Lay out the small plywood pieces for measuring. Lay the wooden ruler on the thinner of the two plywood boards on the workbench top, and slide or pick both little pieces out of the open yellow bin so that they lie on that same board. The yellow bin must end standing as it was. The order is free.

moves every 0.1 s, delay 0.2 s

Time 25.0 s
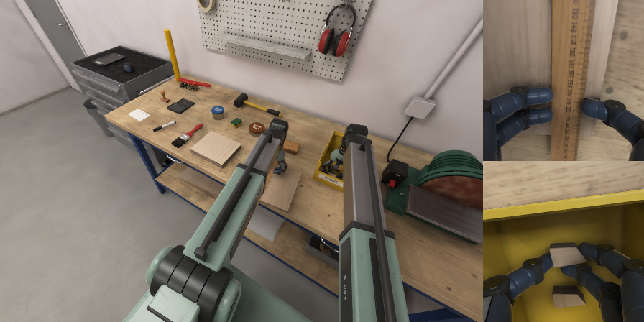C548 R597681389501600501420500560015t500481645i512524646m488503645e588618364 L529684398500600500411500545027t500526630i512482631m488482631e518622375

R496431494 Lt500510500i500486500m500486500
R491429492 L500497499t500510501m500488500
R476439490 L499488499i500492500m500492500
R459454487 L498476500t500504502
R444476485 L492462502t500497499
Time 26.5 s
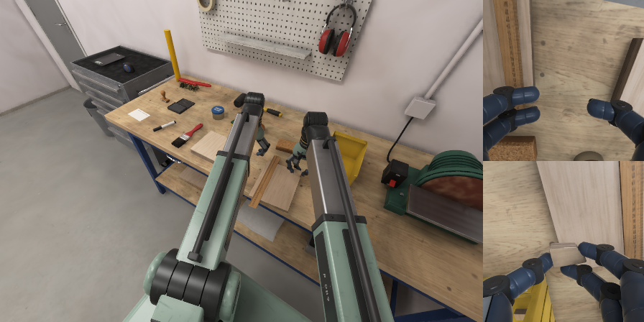C548 R548665376501600501420500560015t500481645i512524646m488503645e545608350 L502659406500600500411500545046t500532630i512469631m488469631e494601382

R494532498 L488495503
R498519499
hold
hold
hold
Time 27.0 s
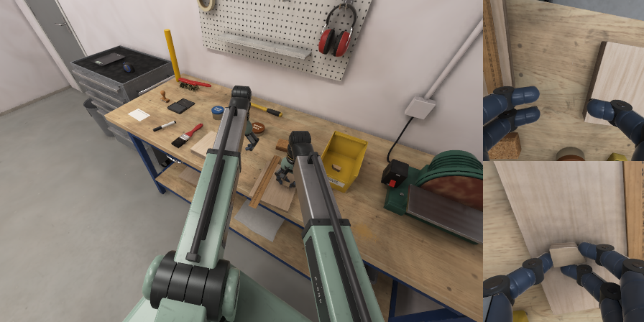C548 R543680375501600501420500560015t500481645i512524646m488503645e542619349 L494656409500600500411500545046t500532630i512469631m488469631e489599384

Rt500506498i500490497
Rt500502499i500497499
Rt500499500i500501500m500501500
Rt500497500i500503500m500504500
Rt500495500i500505500m500506500
Rt500483500i500516500m500531501
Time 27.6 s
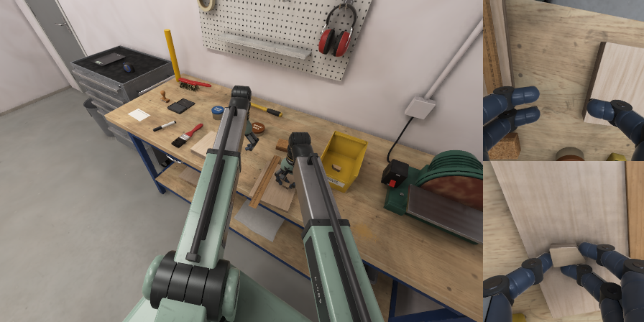C548 R543680375500600501420500560017t500480645i512525646m488504645e542619349 L494656409500600500411500545046t500532630i512469631m488469631e489599384

Rt500481500i500518500m500528501
Rt500483500i500517500m500520501
Rt500496500i500512500m500508500
Rt500504500m500504500
Rt500506500m500504500
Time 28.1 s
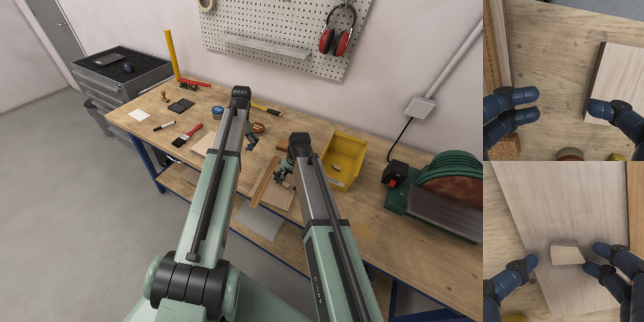C548 R543680375500600501420500560060t500460645i512543646m488531646e542619349 L494656409500600500411500545046t500532630i512469631m488469631e489599384

Ri500496500
Ri500493501
Ri500489501m500500501
Ri500499500
Rt500505500i500497500m500495500
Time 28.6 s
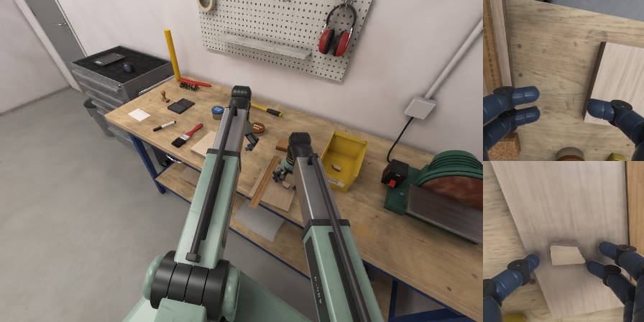C548 R542680375500600501420500560057t500465645i512544646m488534646e542619349 L494656409500600500411500545046t500532630i512469631m488469631e489599384

Rt500510499i500494500m500492499
Rt500512498i500492499m500490498
Rt500496500i500491500m500502500
Rt500492501i500492500
R501497500i500494500
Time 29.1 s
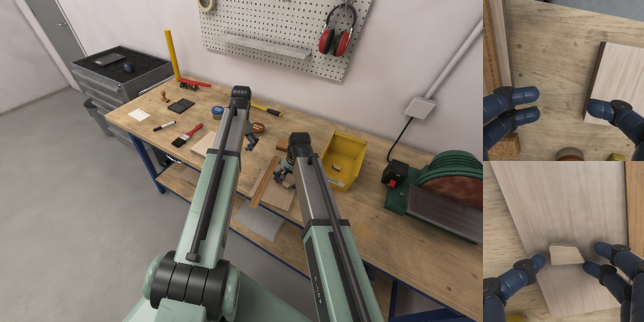C548 R542680375500600501420500560040t500475644i512537646m488527646e542619349 L494656409500600500411500545046t500532630i512469631m488469631e489599384

R502486500
R504471501i500497500
R512455504501500499500i500501500
R522446508502500499500
R535445513504500498500i500502500
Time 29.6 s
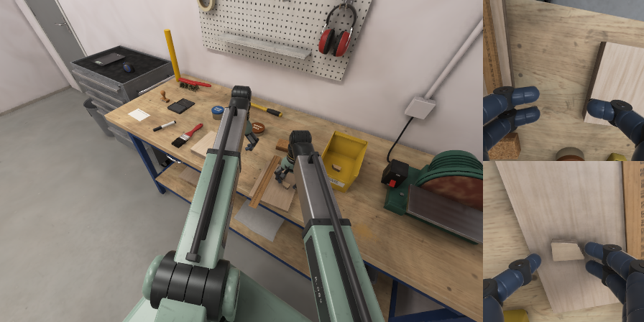C548 R543675375501600501420500560048t500466645i512531646m488533646e543613350 L494656409500600500411500545046t500532630i512469631m488469631e489599384

R545450517504501497500
R553457519505500496500
R558464521505500496500
R561471523506500496500
R563478524507500496500
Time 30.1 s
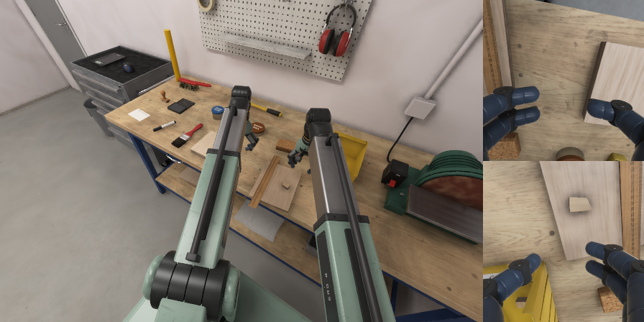C548 R559655381504600506420500560049t500466645i512532646m488533646e556597353 L494656409500600500411500545046t500532630i512469631m488469631e489599384

R565485525507500496500
R567491525507500495500
R565495524507501495500
R562498523506501496500
R553499519505500496500
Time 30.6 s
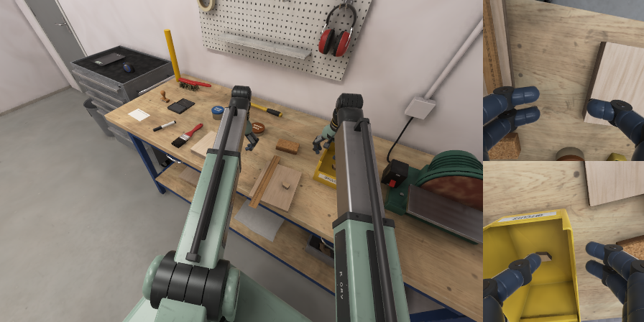C548 R585648392509598515420499560049t500466645i512532646m488533646e575592359 L494656409500600500411500545046t500532630i512469631m488469631e489599384

R543499516504500497500
R527499510
hold
hold
hold
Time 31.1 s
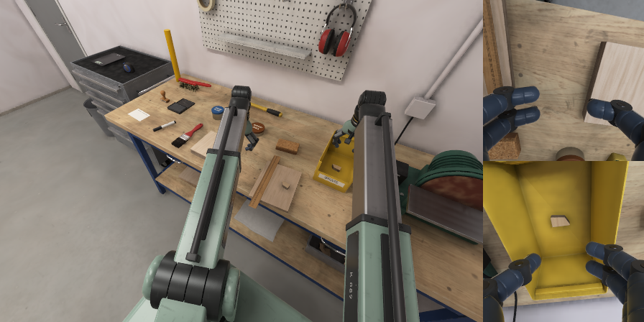C548 R603647399513597520420498561049t500466645i512532646m488533646e587592363 L494656409500600500411500545046t500532630i512469631m488469631e489599384

hold
R501510501
R502522502
R503539504
R503549505501499500500
R503556504
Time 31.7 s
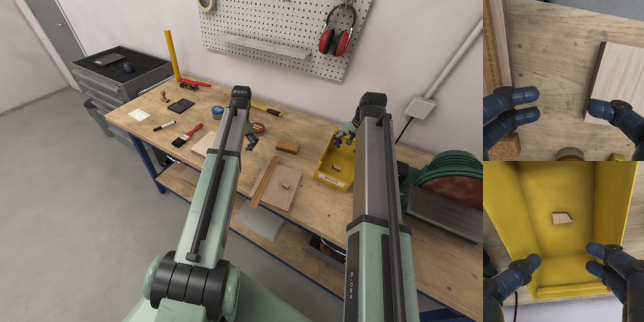C548 R604651399514597520420499561049t500466645i512532646m488533646e588597363 L494656409500600500411500545046t500532630i512469631m488469631e489599384

R502557503
R501552502
R501545501500500500500
R500535500
R500526500
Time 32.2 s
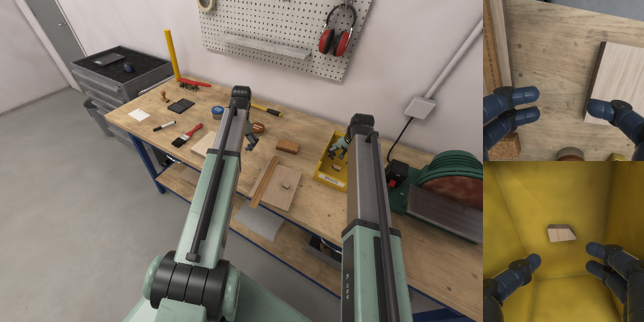C548 R605673401514597521420498560049t500466645i512532646m488533646e589616364 L494656409500600500411500545046t500532630i512469631m488469631e489599384

R500515500
hold
hold
hold
Rt500505500i500496500m500495500
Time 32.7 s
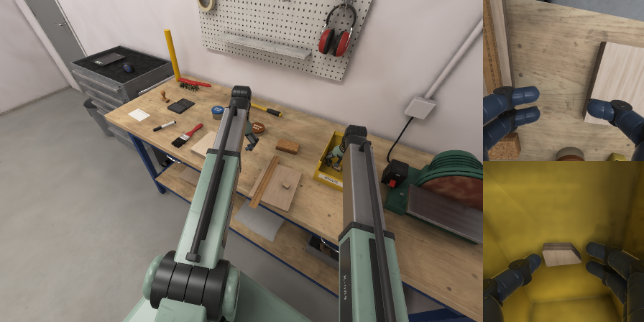C548 R605682401514597521420498560049t500466645i512532646m488533646e589622364 L494656408500600500411500545046t500532630i512469631m488469631e489599384

hold
Rt500505500m500495500
Rt500505500i500496500m500495500
R501501499t500505500m500495500
Rt500504500i500496500m500495500
Rt500504500m500495500
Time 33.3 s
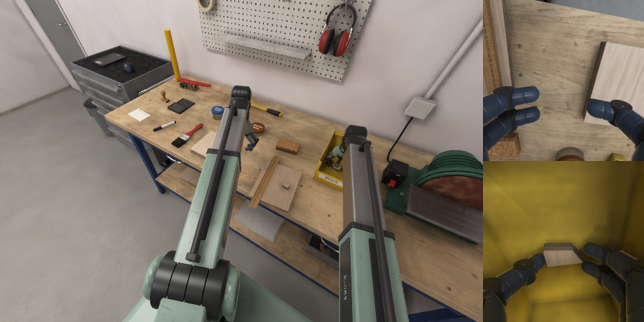C548 R605682401513597521420498560038t500473645i512529646m488526646e589622364 L494656409500600500411500545046t500532630i512469631m488469631e489599384

Rt500504500i500496500m500495500
Rt500504500m500495500
Rt500504500i500501500m500495500
Rt500499500i500501501m500495500
Rm500495500
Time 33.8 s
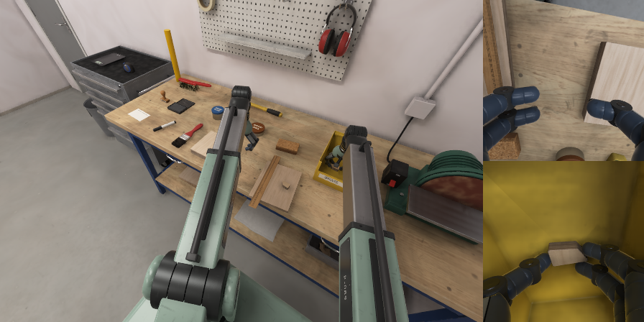C548 R605682401513597521420498560028t500478645i512528646m488519646e589622364 L494656409500600500411500545046t500532630i512469631m488469631e489599384

Ri500501501m500495500
Rm500495500
Rm500495500
Rm500495500
Rm500495500
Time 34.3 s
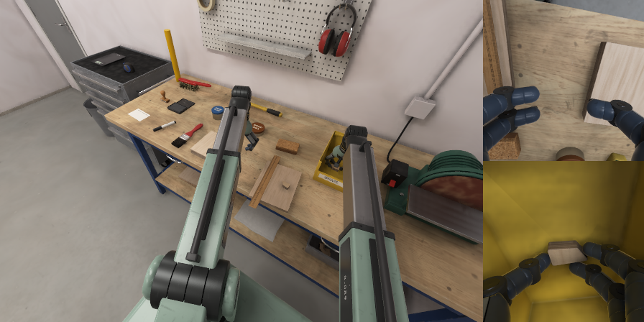C548 R605682401513597521420498560026t500477645i512529646m488512647e589622364 L494656409500600500411500545046t500532630i512469631m488469631e489599384

Rm500495500
Rt500503499i500499500m500498499
Rt500507498i500495500m500496498
Rt500511497i500492499m500494497
Rt500510497i500491498m500494497
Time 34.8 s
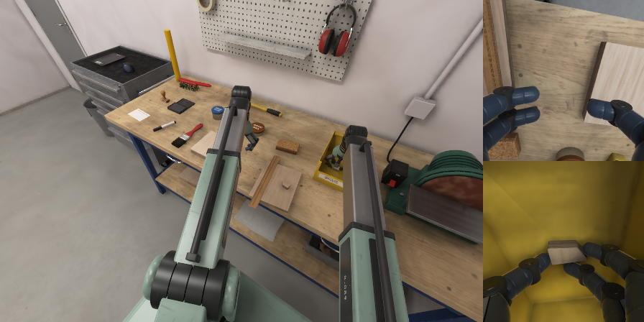C548 R605682401513597521420498560022t500478645i512529646m488506646e589622364 L494656409500600500411500545046t500532630i512469631m488469631e489599384

Ri500489498
Rm500498499
Ri500490498m500499500
hold
hold
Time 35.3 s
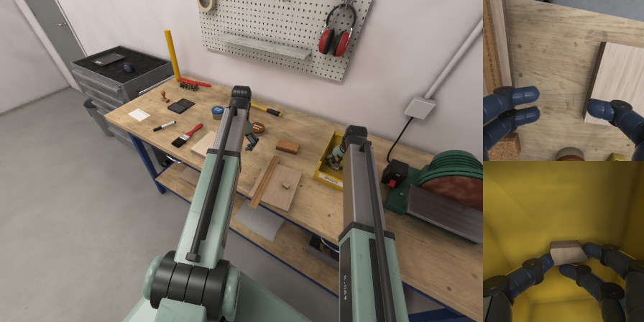C548 R605682401513597521420498560017t500481644i512529646m488502644e589622364 L494656409500600500411500545046t500532630i512469631m488469631e489599384

R500488499
R500474498
R499454496t500507498i500489498m500501500
R498441495t500505499i500491498m500502501
R497433494
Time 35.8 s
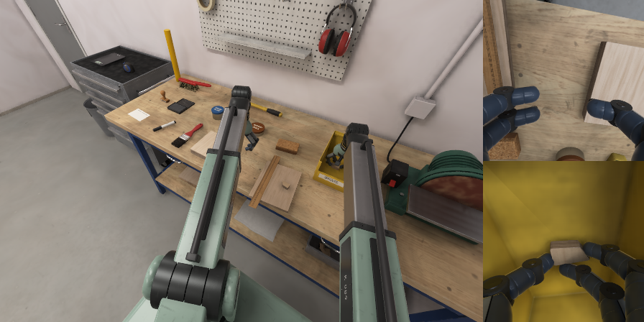C548 R605676401513597521420498560017t500481644i512529646m488502644e588617364 L494656408500600500411500545046t500532630i512469631m488469631e489599384

R493432493
R480439492i500490498
R465450490t500506498m500499500
R449468489
R439484488
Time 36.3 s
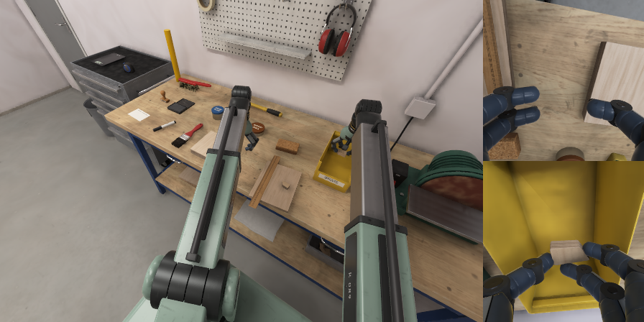C548 R599651398514597521420498560018t500481645i512529646m488503645e584595361 L494656409500600500411500545046t500532630i512469631m488469631e489599384

R433496488m500501500
R431502488
R431508488
R432514488
R437524489
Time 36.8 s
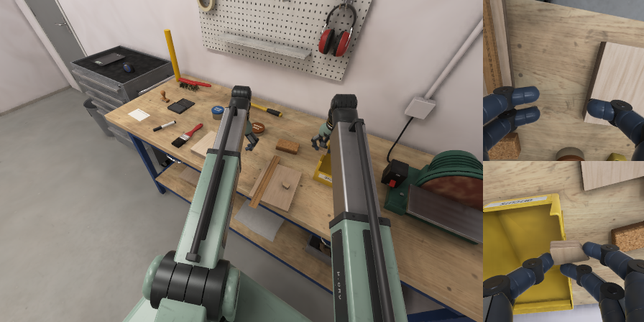C548 R573648394514597521420498560018t500481645i512529646m488503645e561593356 L494656409500600500411500545046t500532630i512469631m488469631e489599384

R443534490
R452545492
R462553494
R474554496
R484551497
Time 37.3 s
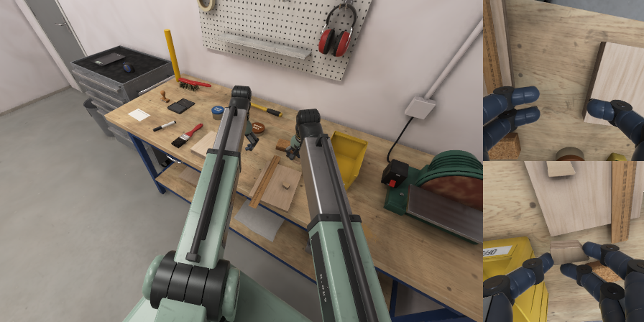C548 R551662390514597521420498560018t500481645i512529646m488503645e542606352 L494656409500600500411500545046t500532630i512469631m488469631e489599384

R493542498500500500500
R497532498
R500519499
R500508499
hold
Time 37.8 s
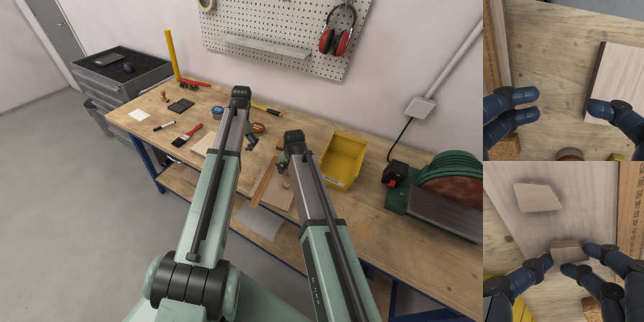C548 R546679390514597521420499560018t500481645i512529646m488503645e538620351 L494656409500600500411500545046t500532630i512469631m488469631e489599384

Rt500507498i500490498
Rt500508497m500499500
Rt500509497i500489498
Rt500505498i500494499
Rt500499500i500499500m500501500
Rt500497500i500502500m500503500
Rt500496500i500504500m500505500
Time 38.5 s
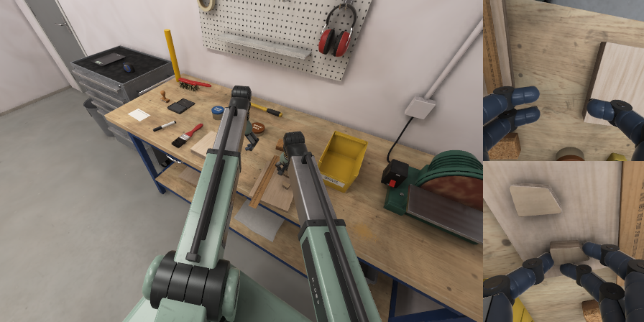C548 R546679390514597521420498560018t500480645i512529646m488503645e539620351 L494656409500600500411500545046t500532630i512469631m488469631e489599384

Rt500490500i500512501m500519501
Rt500488500i500516501m500527501
Rt500492500i500517501m500522501
Rt500497500i500515500m500512500
Ri500511500m500504500
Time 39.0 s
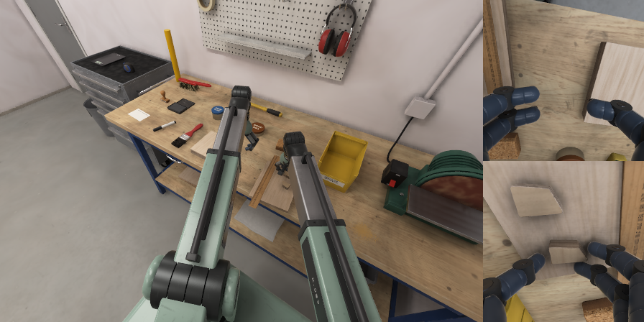C548 R546679390514597521420498560048t500468645i512539646m488527646e539620351 L494656409500600500411500545046t500532630i512469631m488469631e489599384

Ri500508500
hold
Ri500503500
Ri500501501
Ri500499501
Ri500498501
Ri500497501
Ri500496501
Ri500496501
Ri500495500
Ri500494500
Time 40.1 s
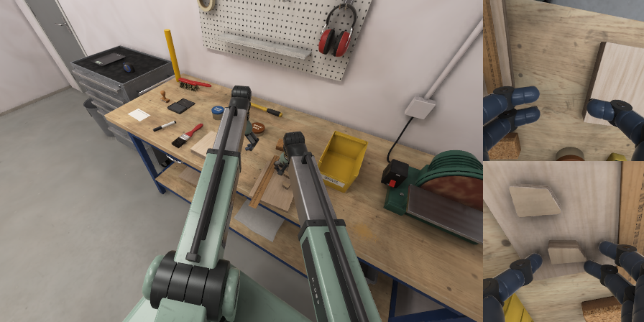C548 R546679390513597522420498560053t500468645i512545647m488530646e539620351 L494656409500600500411500545046t500532630i512469631m488469631e489599384

Ri500494500
Ri500493500
hold
Ri500493500
hold
Ri500494500
hold
hold
hold
hold
hold
Ri500495501
hold
hold
Ri500496500
hold
hold
hold
Ri500497500
hold
hold
hold
Ri500497500
hold
hold
hold
Ri500498500
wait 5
R501494500
R501485499
R501470500i500499500
R501457499i500498500
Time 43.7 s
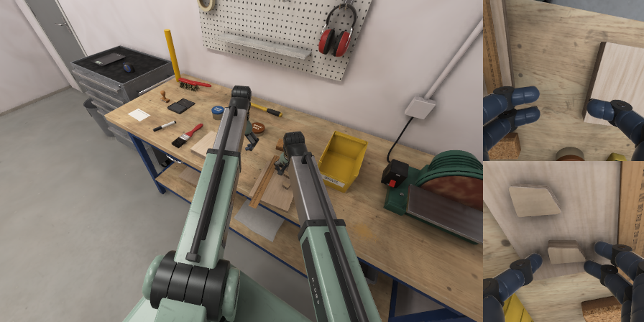C548 R546679390514597521420498560051t500468645i512540647m488530646e539619351 L494656409500600500411500545046t500532630i512469631m488469631e489599384

R501449500i500496500
R501448499i500493500
R501452500i500492500
R500458499
R500469500i500497500
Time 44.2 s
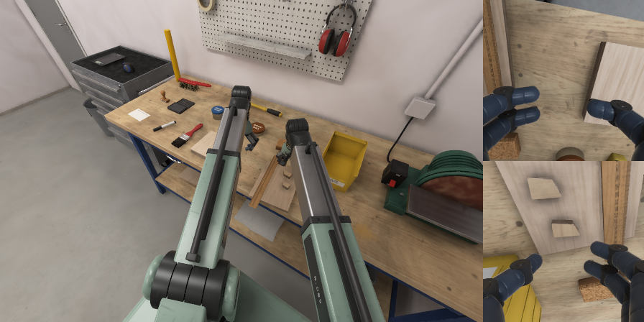C548 R546661390514597521420498560048t500468645i512535647m488530646e539603351 L494656409500600500411500545046t500532630i512469631m488469631e489599384

R500481499
hold
hold
hold
hold
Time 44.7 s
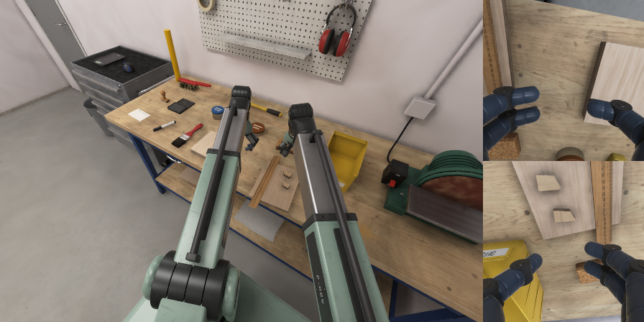C548 R546652389514597521420499560046t500468645i512531647m488530646e539597352 L494656409500600500411500545046t500532630i512469631m488469631e489599384

hold
hold
hold
hold
hold
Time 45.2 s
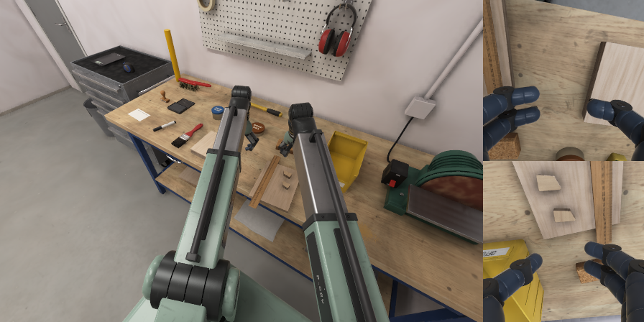C548 R546652389514597521420499560046t500468645i512531647m488530646e538597352 L494656409500600500411500545046t500532630i512469631m488469631e489599384

hold
hold
